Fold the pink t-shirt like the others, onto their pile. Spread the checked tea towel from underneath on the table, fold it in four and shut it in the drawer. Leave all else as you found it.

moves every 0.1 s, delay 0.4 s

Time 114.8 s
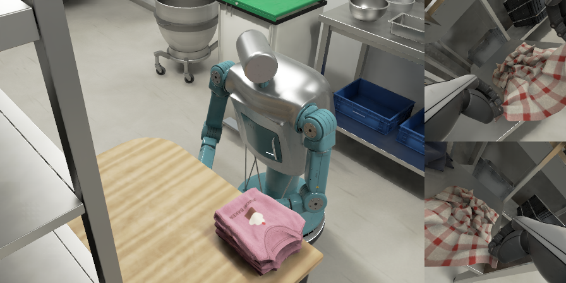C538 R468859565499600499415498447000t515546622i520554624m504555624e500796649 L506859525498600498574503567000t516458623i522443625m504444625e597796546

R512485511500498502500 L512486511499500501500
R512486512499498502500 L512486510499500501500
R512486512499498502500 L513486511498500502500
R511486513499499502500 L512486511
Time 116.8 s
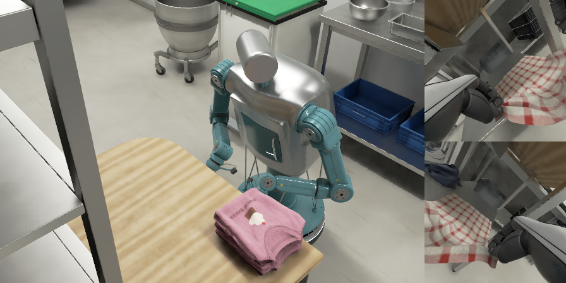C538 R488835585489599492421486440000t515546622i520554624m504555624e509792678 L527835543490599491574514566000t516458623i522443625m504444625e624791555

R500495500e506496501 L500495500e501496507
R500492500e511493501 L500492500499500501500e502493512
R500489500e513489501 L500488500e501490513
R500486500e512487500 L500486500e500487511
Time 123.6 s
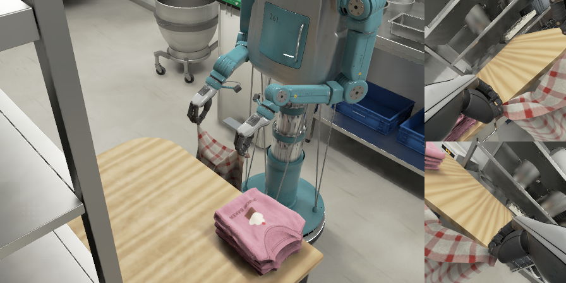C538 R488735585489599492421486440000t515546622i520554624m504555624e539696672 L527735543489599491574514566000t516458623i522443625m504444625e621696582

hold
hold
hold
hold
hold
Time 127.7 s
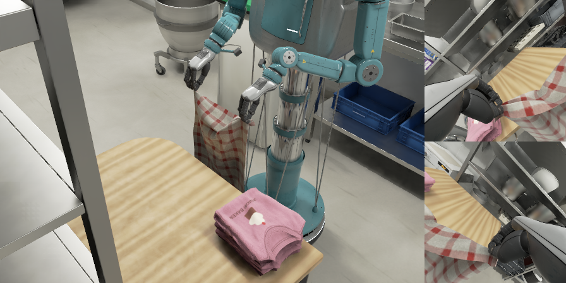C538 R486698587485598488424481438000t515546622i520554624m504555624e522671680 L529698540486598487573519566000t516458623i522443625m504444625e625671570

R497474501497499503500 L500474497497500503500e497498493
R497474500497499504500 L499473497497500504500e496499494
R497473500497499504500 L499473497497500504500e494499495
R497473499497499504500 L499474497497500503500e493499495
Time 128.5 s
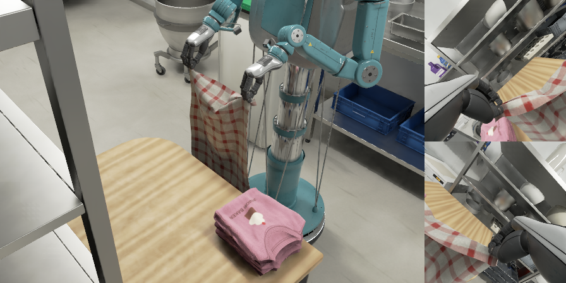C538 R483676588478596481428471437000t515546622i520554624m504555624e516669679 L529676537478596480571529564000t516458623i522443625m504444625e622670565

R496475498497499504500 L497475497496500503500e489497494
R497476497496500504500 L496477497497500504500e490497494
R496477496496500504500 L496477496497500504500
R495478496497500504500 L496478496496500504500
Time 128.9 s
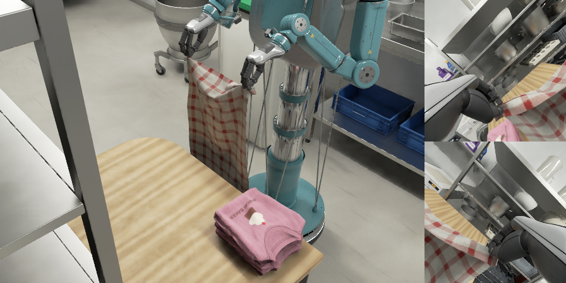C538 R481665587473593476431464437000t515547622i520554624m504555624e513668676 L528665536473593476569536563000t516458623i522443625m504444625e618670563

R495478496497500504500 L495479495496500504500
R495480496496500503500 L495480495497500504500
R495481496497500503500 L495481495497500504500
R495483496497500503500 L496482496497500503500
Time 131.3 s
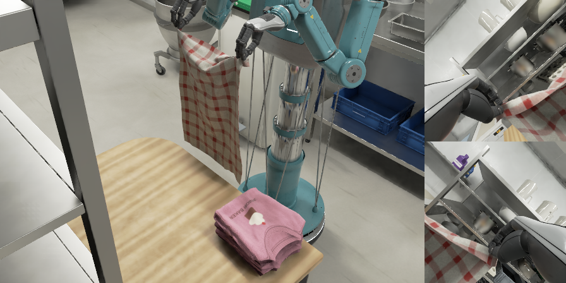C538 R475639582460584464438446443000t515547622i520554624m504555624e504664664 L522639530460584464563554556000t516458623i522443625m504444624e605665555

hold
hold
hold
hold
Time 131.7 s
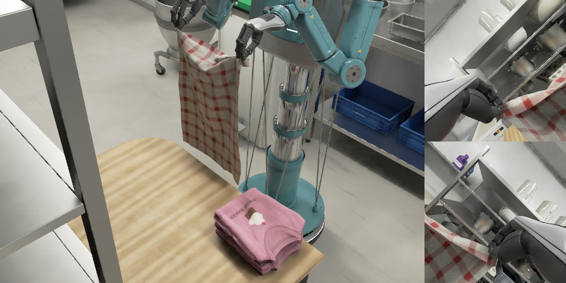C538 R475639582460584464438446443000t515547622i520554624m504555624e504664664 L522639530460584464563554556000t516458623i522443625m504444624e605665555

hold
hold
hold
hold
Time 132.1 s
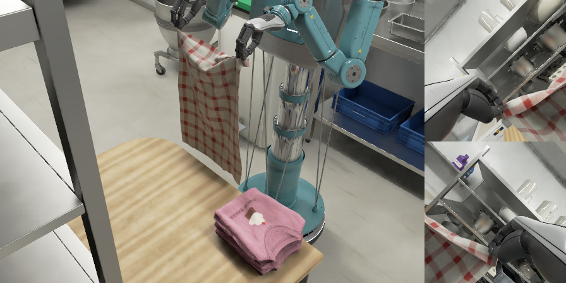C538 R475639582460584464438446443000t515547622i520554624m504555624e504664664 L522639530460584464563554556000t516458623i522443625m504444624e605665555

hold
hold
R497494499499500500500 L499494498499500501500
R494488498499500501500 L497489495499500502500
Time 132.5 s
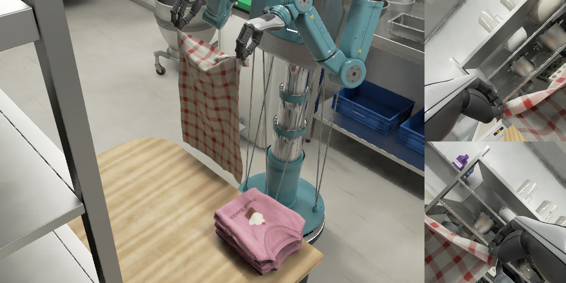C538 R475639582460584464438446443000t515547622i520554624m504555624e504664664 L522639530460584464563554556000t516458623i522443625m504444624e605665555

R492487496499500502500 L495488493499500503500
R491489494498500502500 L494489491498500503500
R490493492 L492493490
R488496490 L490496488
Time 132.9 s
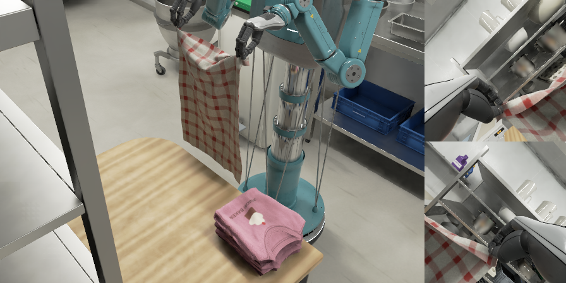C538 R474637582459584463438445444000t515547622i520554624m504555624e504664664 L522637529459583463562555556000t516458623i522443625m504444624e605665555

R486499488 L487498487e494494491
R485499487499500501500 L486499486e496492486
R484499486 L485499486499500501500e496492487
R483499486 L484499485e494493491
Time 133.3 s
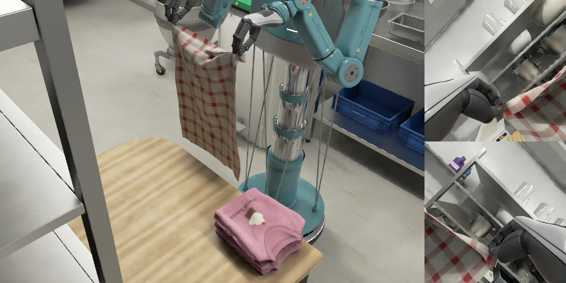C538 R470633579458582462439443445000t515547622i520554624m504555624e501661661 L519633525457582461560558555000t516458623i522443625m504444624e602664553

R483500486 L484500485e493493493
R484500486 L484500486e495491489
R485500487499500501500 L486500487e495492490
R488499489 L488499488499500501500e495494494
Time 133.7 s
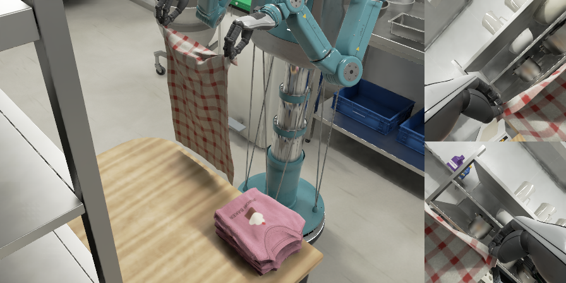C538 R463633573457581461440442445000t515547622i520554624m504555624e499659658 L513633519457581461560558555000t516458623i522443625m504444624e599660548

R493500494 L493499493
hold
L500500500
hold
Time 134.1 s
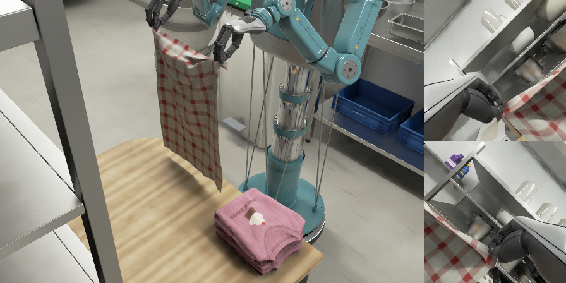C538 R457633567457581461440441445000t515547622i520554624m504555624e497657654 L506633513457581461560559554000t516458623i522443625m504444624e597657544

hold
hold
B506500500
B518501500
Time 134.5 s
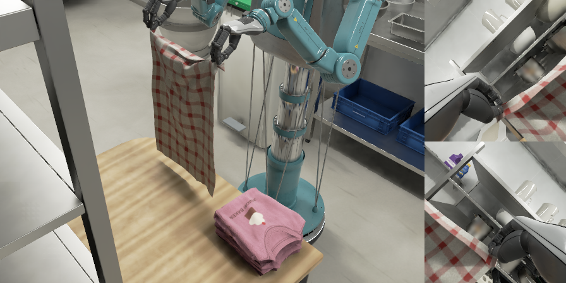C538 R456633566456581460440441446000t515547622i520554624m504555624e496656653 L505633512456580460560559554000t516458623i522443625m504444624e596656543

R498501498 B532502500
B544503500
B552504499
B557504499
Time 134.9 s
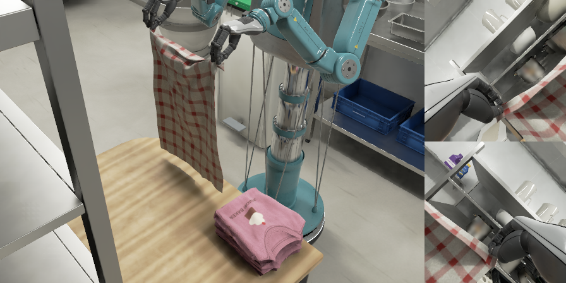C538 R455632566456581460440441446000t515547622i520554624m504555624e495656653 L504632511456580460559560554000t516458623i522443625m504444624e595656543

B559504500
B557503500
B552503500
B543503500
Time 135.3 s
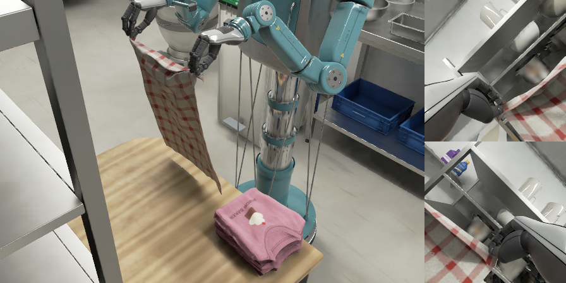C538 R440633550456581460440441446000t515547622i520554624m504555624e483656640 L489633496456580460560559554000t516458623i522443625m504444624e582656530

L502499502500500500500 B532502500
B520501499
hold
hold
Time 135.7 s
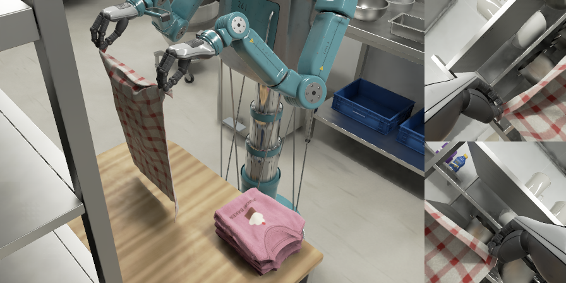C538 R422633532457581461440441446000t515547622i520554624m504555624e465656622 L471633478456581460560559554000t516458623i522443625m504444624e564656511

hold
hold
hold
hold
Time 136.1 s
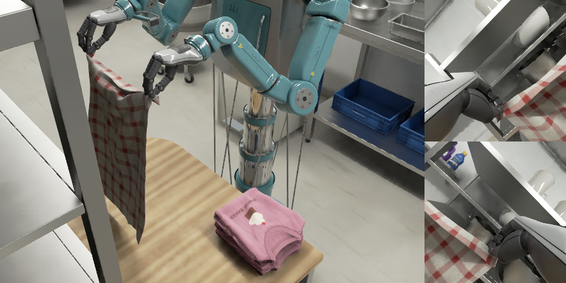C538 R417633527456581461440441446000t515547622i520554624m504555624e458656615 L466633473456581461560559554000t516458623i522443625m504444624e557656504

hold
hold
hold
hold
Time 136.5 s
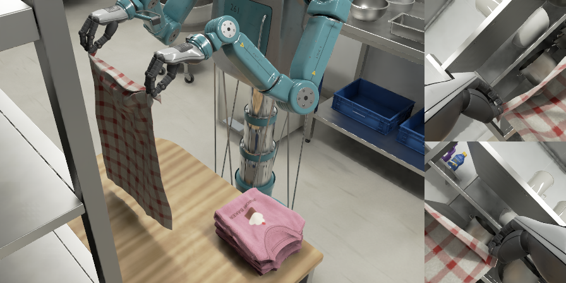C538 R417633528456581461440441446000t515547622i520554624m504555624e458656615 L466633473456581460560559554000t516458623i522443625m504444624e558656505

hold
hold
hold
hold
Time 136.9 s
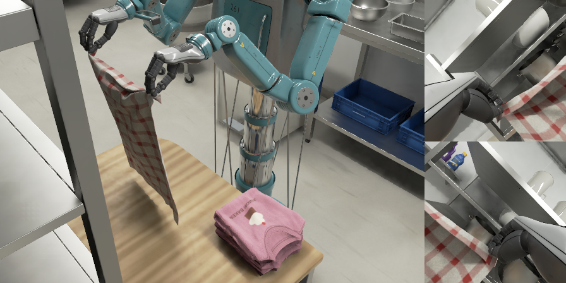C538 R417633528456581460440441446000t515547622i520554624m504555624e458656615 L466633473456581460560559554000t516458623i522443625m504444624e558656505

hold
hold
hold
hold
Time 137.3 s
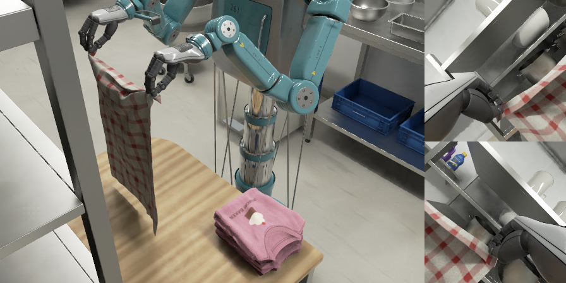C538 R417633528456581460440441446000t515547622i520554624m504555624e458656615 L466633473456581460560559554000t516458623i522443625m504444624e557656505

hold
hold
hold
hold
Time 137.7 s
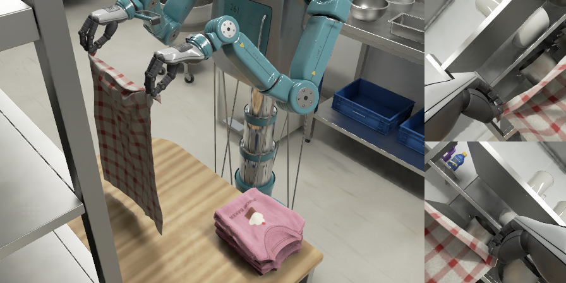C538 R417633528456581460440441446000t515547622i520554624m504555624e458656615 L466633473456581460560559554000t516458623i522443625m504444624e557656505

hold
hold
hold
hold
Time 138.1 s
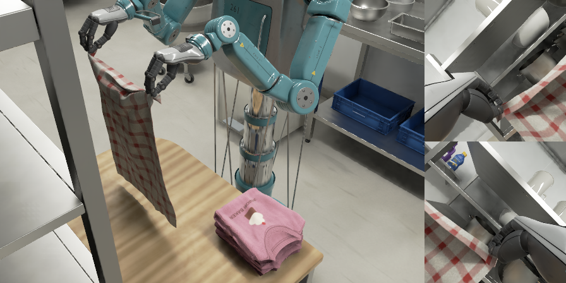C538 R417633528456581460440441446000t515547622i520554624m504555624e458656615 L466633473456581460560559554000t516458623i522443625m504444624e557656505

hold
hold
hold
hold
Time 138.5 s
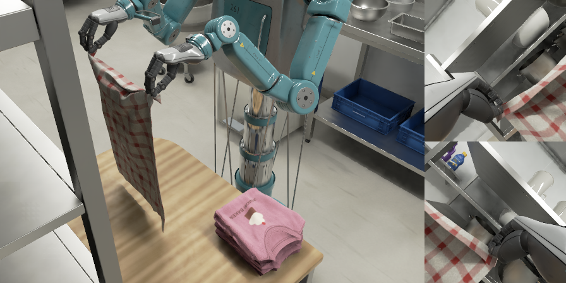C538 R417633528456581460440441446000t515547622i520554624m504555624e458656615 L466633473456581460560559554000t516458623i522443625m504444624e557656505

hold
hold
hold
hold
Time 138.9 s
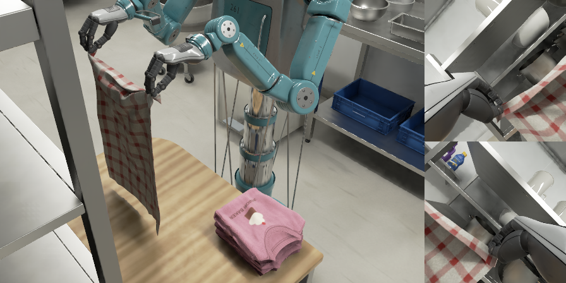C538 R417633528456581460440441446000t515547622i520554624m504555624e458656615 L466633473456581460560559554000t516458623i522443625m504444624e557656505

hold
hold
hold
hold
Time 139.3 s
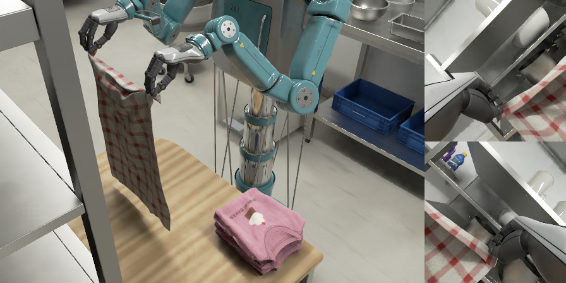C538 R417633528456581460440441446000t515547622i520554624m504555624e458656615 L466633473456581460560559554000t516458623i522443625m504444624e557656505

hold
hold
hold
hold
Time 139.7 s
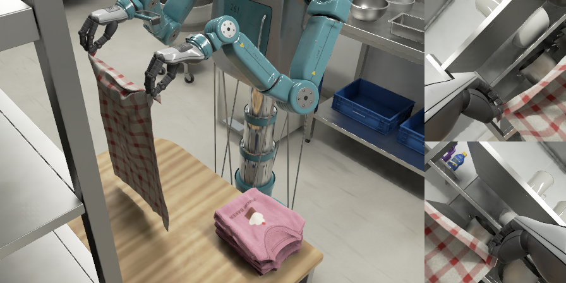C538 R417633528456581460440441446000t515547622i520554624m504555624e458656615 L466633473456581460560559554000t516458623i522443625m504444624e557656505

hold
hold
hold
hold
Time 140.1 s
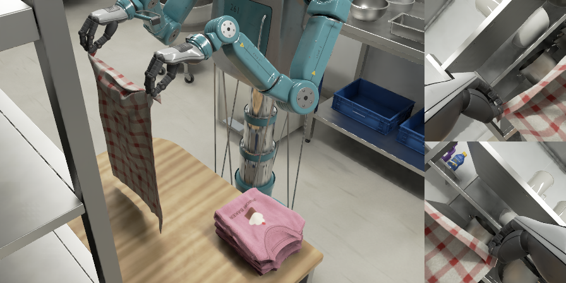C538 R417633528456581460440441446000t515547622i520554624m504555624e458656615 L466633473456581460560559554000t516458623i522443625m504444624e557656505

hold
hold
hold
hold
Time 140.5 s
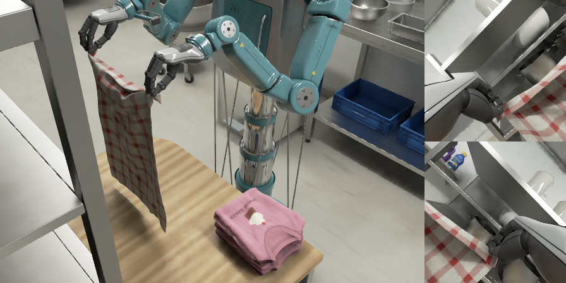C538 R417633528456581460440441446000t515547622i520554624m504555624e458656615 L466633473456581460560559554000t516458623i522443625m504444624e557656505

hold
R497500497 L497500497
R494500494 L494500494
R492500492499500501500 L492500493499500501500
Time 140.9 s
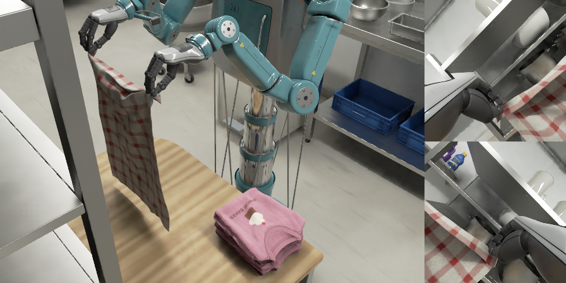C538 R417633528456581460440441446000t515547622i520554624m504555624e458656615 L466633473456581460560559554000t516458623i522443625m504444624e557656505

R492501492 L492500492
R492500492 L491500492
R491500491 L490500491
R489500490499500501500 L490501490499500501500
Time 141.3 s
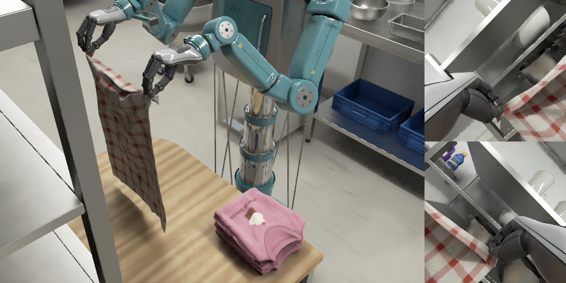C538 R416633526456581460440441446000t515547622i520554624m504555624e458656614 L465633472456580460560559554000t516458623i522443625m504444624e557656504

R488501489e492493498 L489501490
R489501489499500501500e490491499 L489501489499500501500
R488501489499500501500e490491499 L488500489
R488500489e493492497 L488500489499500501500
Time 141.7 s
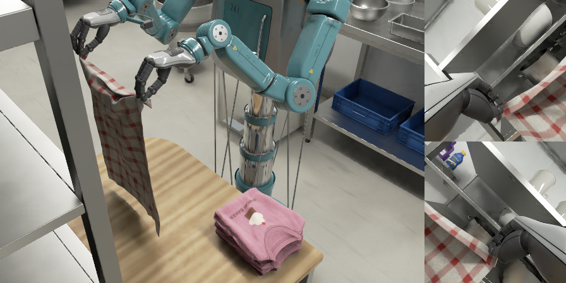C538 R412633522456580460441440446000t515547622i520554624m504555624e457654612 L461633468455580460559560553000t516458623i522443625m504444624e555654503

R487501489499500501500e495493495 L488501489e497491492
R488501488 L487501488499500501500m501507497e499488487
R488501488499500501500 L488501487499500502500e497490490
R487500487 L487501488
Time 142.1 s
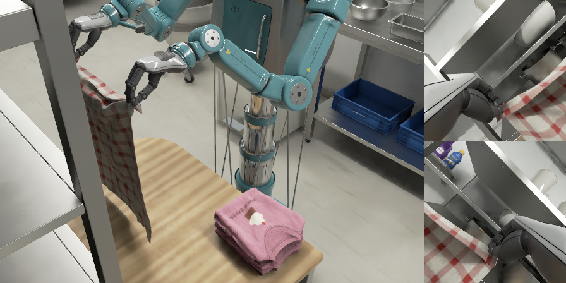C538 R407633517454579459441439447000t515547622i520554624m504555624e454651611 L456633463455579459559561553000t516458623i522443625m504444624e552652503

R487501488499500501500e494491495 L487501489499500501500
R487502488499500502500e490488498 L487502489
R487502489 L487502489499500501500
R487502489499500501500 L487502488e494490494
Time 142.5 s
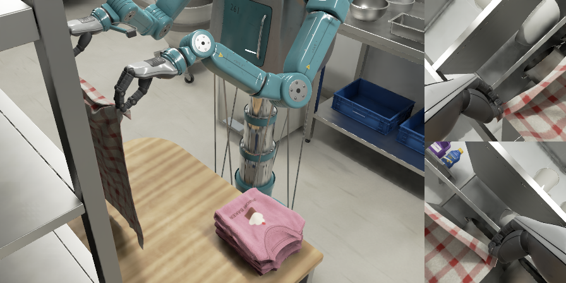C538 R401634512453578458442437448000t515547622i520554624m504555624e452648608 L450634458453578458557563552000t516458623i522443625m504444625e551648499

R488502488498499501500 L488502488499500501500e497488491
R488503488e496491495 L489503488499500502500e496490494
R488503490499500501500e493488496 L488504489
R488504491e495490495 L488504491499501501500
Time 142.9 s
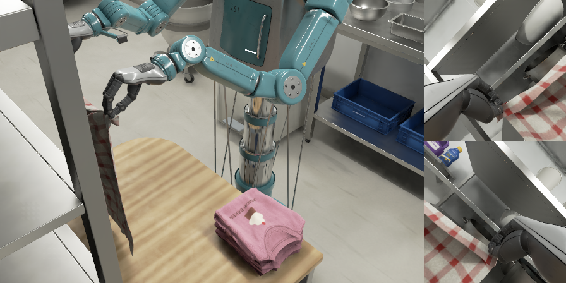C538 R396634507452577457443436449000t515547622i520554624m504555624e449643606 L444634453453577457557564552000t516458623i522443625m504444625e547645498

R489504491499500501500e499492493 L489504491
R490505490499500501500e501494492 L490504490499500501500
R491504491499500501500 L491504491
R491505492499500501500 L491505492499500501500
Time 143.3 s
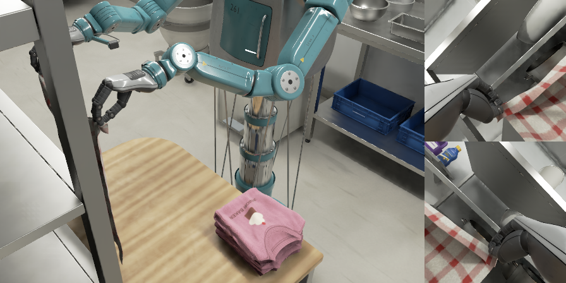C538 R390636502451575456444434449000t515547622i520554624m504555624e447639603 L439636448451575456556566551000t516458623i522443625m504444625e544641496

R491503492 L491503492
R493504493 L492503493499500501500
R495503494499500501500 L494503495
R497502497 L497502497
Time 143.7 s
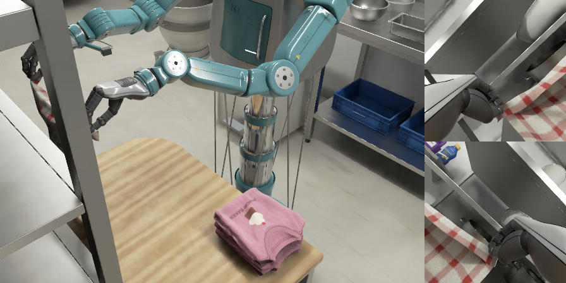C538 R386638498450574455445433450000t515547622i520554624m504555624e447636599 L435638444450574455555567550000t516458623i522443625m504444625e541638497

hold
hold
hold
hold
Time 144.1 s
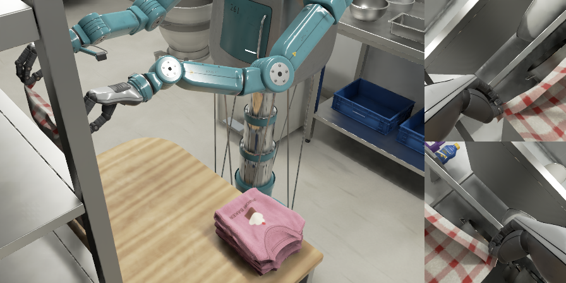C538 R383639495449573454446432451000t515547622i520554624m504555624e448634596 L432639441450573454555568549000t516458623i522443625m504444625e537636497

hold
hold
hold
hold
